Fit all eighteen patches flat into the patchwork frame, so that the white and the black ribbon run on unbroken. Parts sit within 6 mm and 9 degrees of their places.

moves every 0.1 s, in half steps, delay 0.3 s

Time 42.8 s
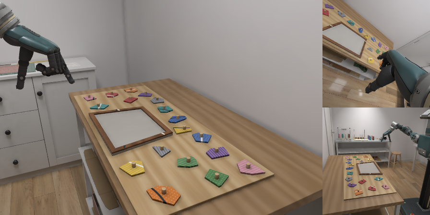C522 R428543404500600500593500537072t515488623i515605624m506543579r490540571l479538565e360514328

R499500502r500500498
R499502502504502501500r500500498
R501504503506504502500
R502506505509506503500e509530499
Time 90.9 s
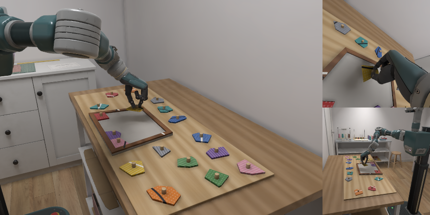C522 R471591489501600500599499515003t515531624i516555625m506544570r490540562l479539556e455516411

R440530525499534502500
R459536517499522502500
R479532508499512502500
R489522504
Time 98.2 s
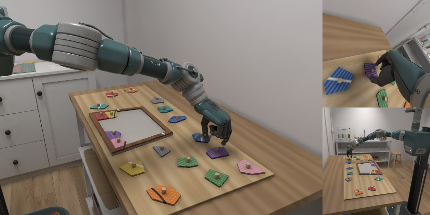C522 R541599429500600500591500459022t515521624i515572626m506544574r490540566l478539559e450522400

R499504497t500505500i500494500
R500512496501500498500
R501520494503500499500t500505500i500494500m500500501
R500522496t500504500i500494500
R499518497t500504500i500494500
R497512501t500504500i501494500
R496506500t500504500i501494500
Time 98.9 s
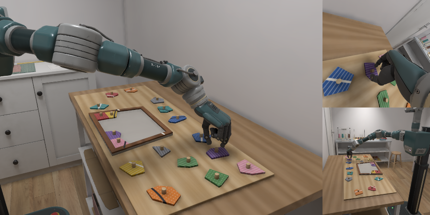C522 R542602428500600501591500459013t515527624i515566626m506544574r490540566l478539559e450524400

Rt500504500i501494500
Rt499504500i500494500
R497498501t499502500
Rt500503499i500495498m500500499r500500499
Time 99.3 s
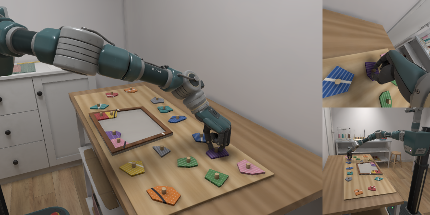C522 R542605428500600501591500459005t515531624i516558626m506544574r490540566l478539559e450525401

Rm500500497r500500498l501500498
Rt501504498r500500497
R497496501t501504499m500500497l500500498
R497490501
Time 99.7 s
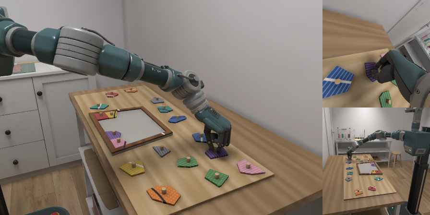C522 R542605428500600501591500459003t515532625i516556626m506544574r490540566l478539559e450525401

R497482503m500500498r499501498l500500499
R494470504501498498500
R490458508500496500500e494482489
R479448521500488500500e492472483
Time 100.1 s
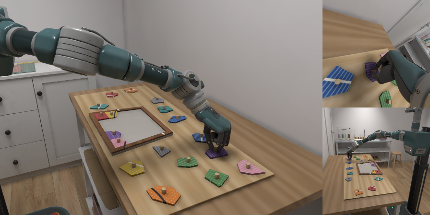C522 R542604428500600501591500459003t515532624i516556626m506544570r490540563l478539557e450525401

R465446539500478500500
R447456559500464500500
R432470577500452500500
R422484590499444502500
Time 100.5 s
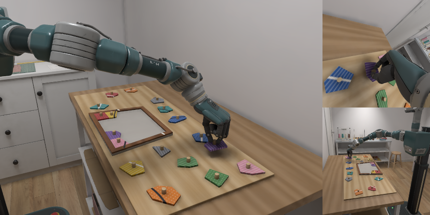C522 R539596431501600501593500464003t515532624i516556626m506544569r490541561l478539556e448520396

R416494593499442502500
R414498597499440502500e489496486
R413500599502438501500
R414500597502438501500
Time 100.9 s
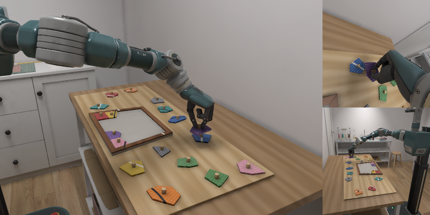C522 R526591446500600500600500496003t515532624i516556626m506544569r490541561l478539556e444519390

R412502596502440501500
R414498597501440503500
R412500596499440502500
R414498597500438500500
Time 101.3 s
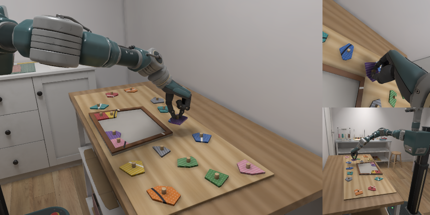C522 R509591465500600500593500538003t515532624i516556626m506544569r490541561l478539556e443518390

R414500597502440501500
R418502592502442501500
R422506585500446500500
R431512574500452500500
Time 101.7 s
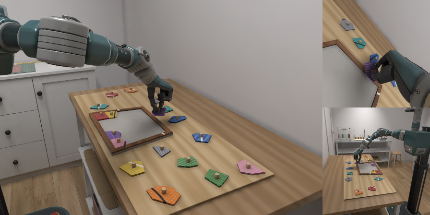C522 R493591485501600500569500573003t515532624i516556626m506544569r490541561l478539556e447519395

R443520562500460500500
R460530545502472501500
R471536529500482500500
R484530515e514484526
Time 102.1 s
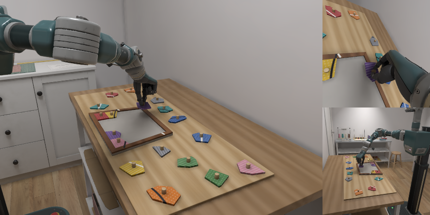C522 R478592501501600500539500592003t515532624i516556626m506544569r490541561l478539556e452520404

R493520506500498500500
hold
R496504498
hold
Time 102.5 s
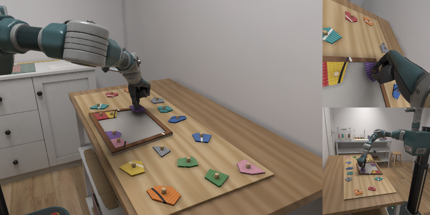C522 R474599506501600500528500596003t515532624i516556626m506544569r490541561l478539556e454519409

hold
hold
R497500503
R498502504497500501500
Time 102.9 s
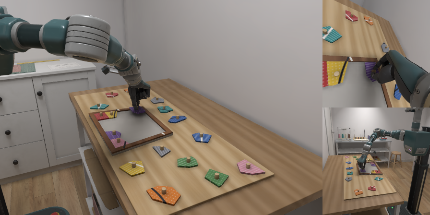C522 R474600506500600500528500596003t515532624i516556626m506544569r490541561l478539556e454520409

R498504504
R498504504497500501500
R498506504
R499506502
R497506501
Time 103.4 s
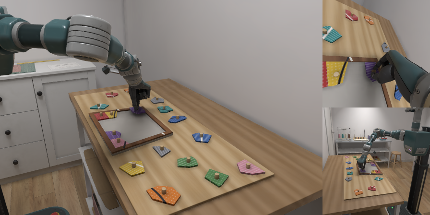C522 R474600507500600499528501596003t515532624i516556626m506544569r490541561l478539556e455520410

R497506501
R498506504
R501506507
R500504509
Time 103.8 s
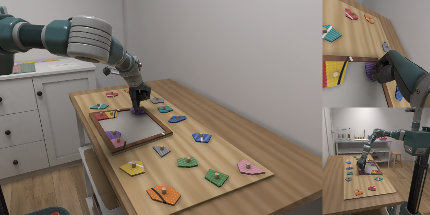C522 R474602507499600498528502596003t515532624i516556626m506544569r490541561l478539556e455520411

R499502506
hold
hold
hold
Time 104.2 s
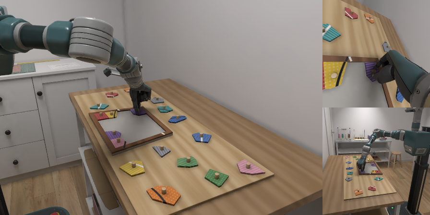C522 R475603508499600498528502596003t515532624i516555626m506544569r490541561l478539556e455521412

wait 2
R497502501t499503499i500498499
Rt500501500i500499500
Rt500499500i500501500
Rt500499500i500501500
R497498501t500498500i500502500
R497496501t500498500i499503500
R497490501t500495500i499508500m500500501r500500501l500500501
R497484501t500490500i499514500m500500502r500500502l500500502
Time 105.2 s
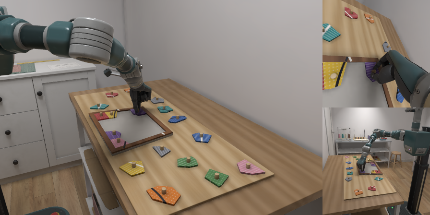C522 R475603508499600498528502596005t515530625i516556626m506544569r490541561l478539556e455521412

R494470504500502500500i499513500m500499503
R489460506498504499500t500496500m500499503r500500502l501500502
R470454513498514499500i500503500m500500502r500500502
R448458522500524500500t500501500e502482505
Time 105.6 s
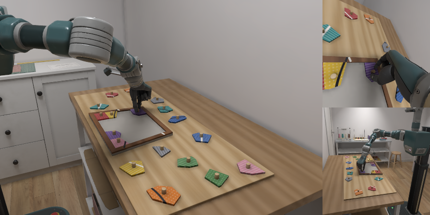C522 R475601508499600498529502596018t515523625i515567626m506544571r490541563l478539557e455520411

R423470533500536500500m500500501r500499501l500500501
R407480541501546498500r500499501
R393490548501554498500
R388494552503558499500e522536600
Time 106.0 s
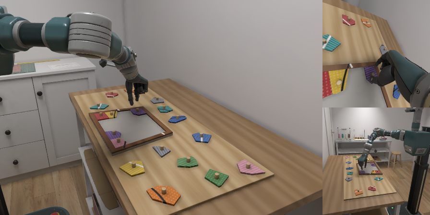C522 R468593511499600498540502592022t515521625i515572626m506544574r490541565l479539559e456517413

R389500551503556499500e520536621
R397506548501554498500e512538633
R410514538501546498500e498540629
R426522532501538498500
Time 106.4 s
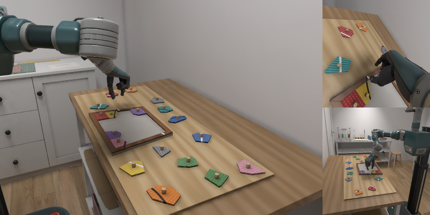C522 R447591520499600499570501572022t515521625i515572626m506543574r490540566l478539560e460524431

R447530520500528500500
R466532513500518500500
R482528505498508499500
R492520503
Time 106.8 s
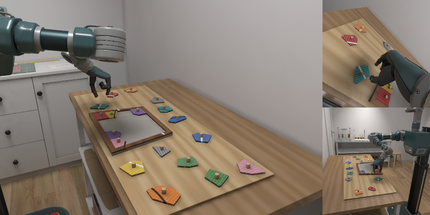C522 R432594527500600500586500550022t515521625i515572626m506543574r490540566l478539560e459530450

R497510503
hold
R497500501500500500500
hold
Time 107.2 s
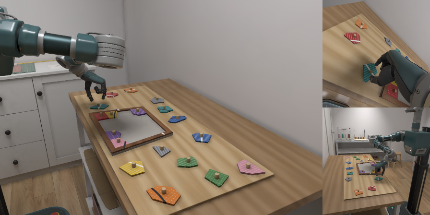C522 R428599529500600500590500543022t515521625i515572626m506543574r490540566l478539560e457536456

hold
hold
hold
R498502499
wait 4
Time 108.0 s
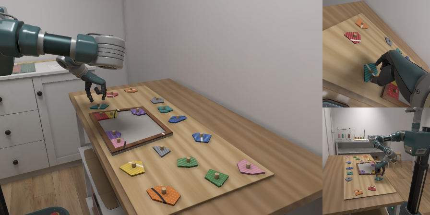C522 R428600529500600500590500543022t515521625i515572626m506543574r490540566l478539560e457536456

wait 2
R497506501t500506500i500494500
R497514501
R498522499t500506500i500494500
R500522500t500505500i500494500
R500518500t500505500i500494500
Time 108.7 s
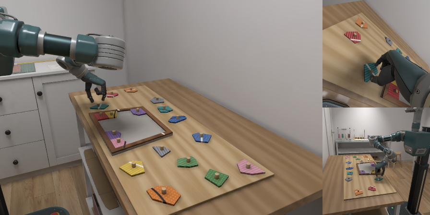C522 R428601529500600500590500543015t515525625i515568626m506543574r490540566l478539560e457537456

R497512501t500505500i501494500
R497506501t500505500i501494500
Rt500505500i501494500
Rt499505500i500494500
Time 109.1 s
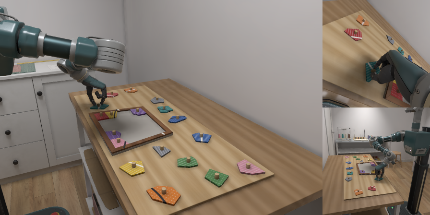C522 R428605529500600500590500543007t515531625i515562626m506543574r490540566l478539560e457539456

Rt500503499i500496499
Rt500504498i500495498m500500498r500501498l501500498
Ri501496498m500500497
Rm500500497r500500497l500500497
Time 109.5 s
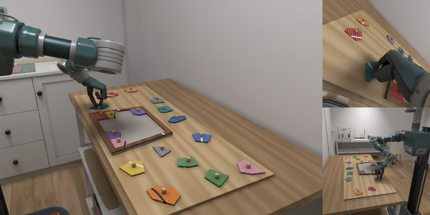C522 R428605529500600500590500543002t515534625i516558627m506543574r490540566l478539560e457540456

Rm500500497r500500498
R497494501e502492501
R497484501e504486500
R501470498500498500500e507474494
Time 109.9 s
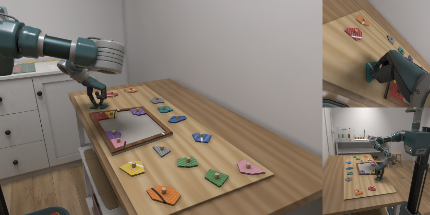C522 R428605529500600500590500543002t515534624i516557626m506543571r490540563l478539557e457540456

R507458494500496500500
R521448483500488500500
R536446468500476500500
R560456450500462500500
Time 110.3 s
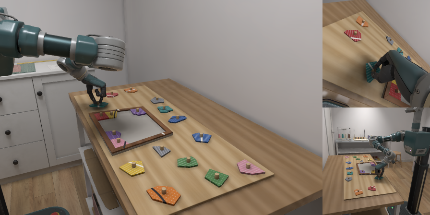C522 R429600528500600500590500544001t515534624i516557626m506543570r490541562l478539556e458535455

R577470436500450500500
R588488428499444502500e482446327
R586500427499442502500
R577512436500448500500
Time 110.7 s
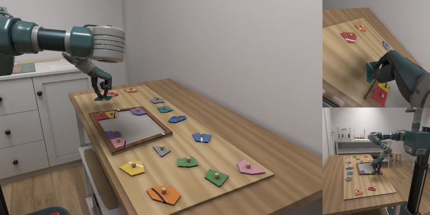C522 R440592519500600500577500564001t515534624i516557626m506543570r490541562l478539556e460525432

R563522448500456500500
R545530463500470500500
R528532478503480499500
R511530490
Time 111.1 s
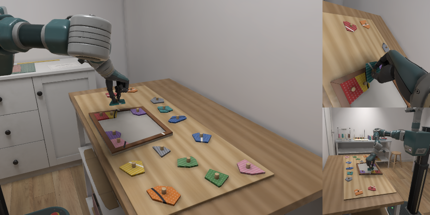C522 R456594506500600499550501587001t515534624i516557626m506543570r490541562l478539556e454519407

R502522495500496500500
hold
hold
hold
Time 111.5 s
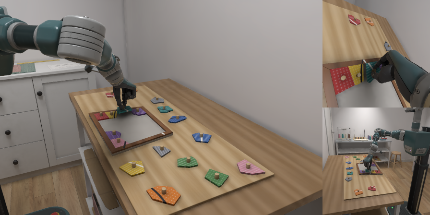C522 R460599503500600500542500591001t515534624i516557626m506543570r490541562l478539556e452520404

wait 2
R497500503t501504499r500501499l501501499
R497504503501504498500
R498506504501506498500
R497506503501506498500
R497504503
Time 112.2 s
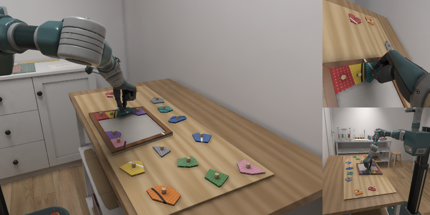C522 R460600503500600500541500591001t515534624i516557626m506543570r490541562l478540556e452520404

R495506502
R497506501
R497508501
R498506504
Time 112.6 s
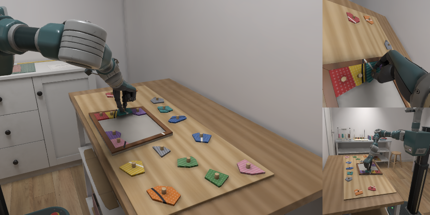C522 R460601503501600500545499590002t515534624i516557626m506543570r490541562l479540555e452522405

R498506505
R498504505
R497502503
R497500503
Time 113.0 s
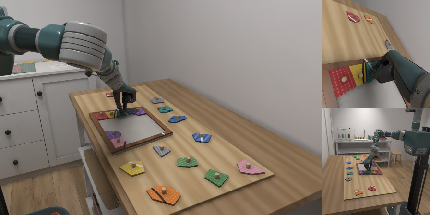C522 R460603504501600501545499590002t515534624i516557626m506543570r490541562l479540555e453523405

hold
hold
hold
R497502503t501502500i500498500
Rt500501500i500501500
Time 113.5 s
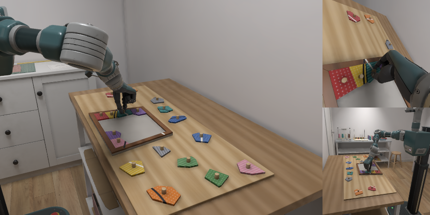C522 R460603504501600500545499590002t515534624i516557626m506543570r490541562l479540555e453524406

Rt500499500
Rt500499500i500502500
R500498500t500498500i500503500
R498494499t500497500i499504500
R498490499t500492500i499510500m500500502r500500502l500500501
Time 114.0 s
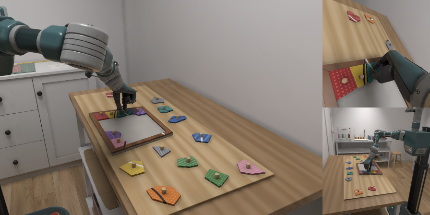C522 R460603504501600500544499590004t515532625i516557626m506543569r490541562l479540555e453524406

R497484501t500490500i499513500r500499503l500500502e501482498
R501470498500502500500t500493500m500500502r500499503e498478495
R503458493500504500500m500500502r500500502l500500502e494474484
R516454474500508500500i500501500m500500502r500500502
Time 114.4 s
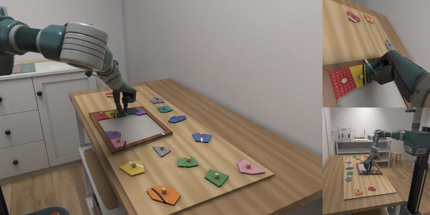C522 R460602504501600501545499590016t515524625i515568626m506543571r490541563l479540557e453522406

R530458454498514499500m500500502l500499501
R545468430498522499500
R556480416500528500500l500499501
R566490405500530500500
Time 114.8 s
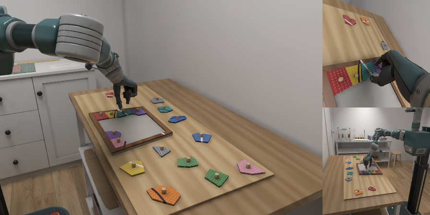C522 R463594499501600500549499587022t514521625i515573626m506543573r490540566l478540559e450518400

R571496398500532500500
R571498396498534499500e448500441
R571500396498534499500e452500447
R571498398498534499500e457502459
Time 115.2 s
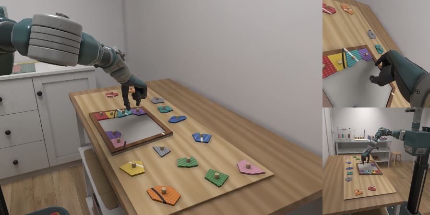C522 R476591481501600501566499575022t514521625i515573626m506543574r490540566l478539559e440518386

R570498395500534500500
R570498395500534500500
R571498396498532499500
R571498396498532499500
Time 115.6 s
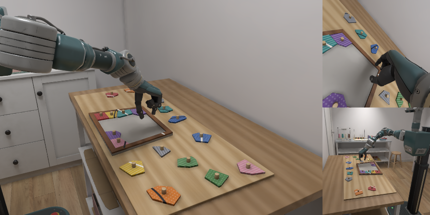C522 R489591462501600500580500560022t514521625i515573626m506543574r490540566l478539559e433518378

R571500396498534499500
R570498395498534499500
R570498395498534499500
R570496395499532497500
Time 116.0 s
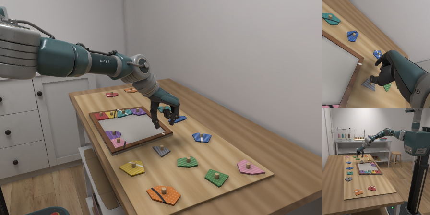C522 R505591438500600500593500538022t514521625i515573626m506543574r490540566l478539559e426519373

R571498398499532497500
R567500401498532499500
R564502408500530500500
R554512419500526500500
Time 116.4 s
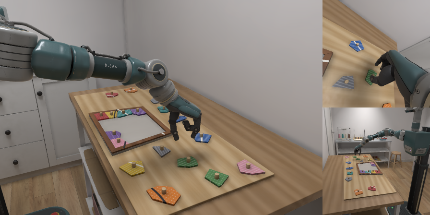C522 R520591417500600500599500516022t514521625i515573626m506543574r490540566l478539559e426520373

R544518432499522497500
R531528452498516499500
R519530469498510499500
R508528486498506499500e522494519
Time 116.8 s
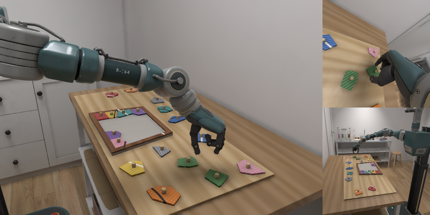C522 R530593401499600501600501499022t514521625i515573626m506543574r490540566l478539560e430520376

R500518496e517488512
R499506502e508492510
hold
hold
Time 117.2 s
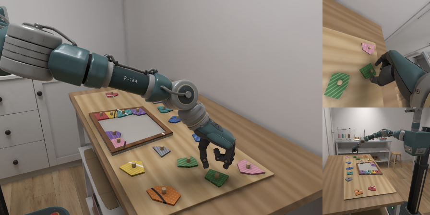C522 R535599395500600500600500492022t514521625i515573626m506543574r490540566l478539560e435520380

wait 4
R495496502
hold
hold
hold
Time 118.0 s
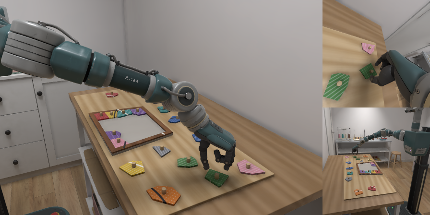C522 R535599395500600500600500492022t514521625i515573626m506543574r490540566l478539560e435520380

R497498503
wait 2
R496504498501500498500t501507500i500494500
R497512497
R498520495503500499500t500507500i499494500
R498522499t500506500i500494500
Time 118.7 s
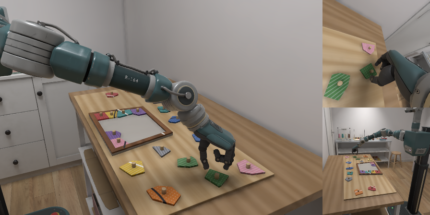C522 R535599396500600500600500492020t515523625i515571626m506543574r490540566l478539560e435520380

R497520501t500505500i501493500
R497512503t500506500i501493500
R497506501t500506500i501493500
Rt500506500i501493500
